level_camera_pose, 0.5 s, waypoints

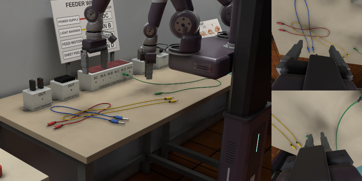R 74 531 1737, -1 100 1, -15 -1 99, 28. L -158 428 1487, 0 100 0, 65 0 76, 94. Base. Camera 613, 1 33 94, 100 -2 0
R518633684499600501485499599028 L460607622500600500565500576094 B500500500

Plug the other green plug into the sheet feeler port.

R529640673500600500446500584028
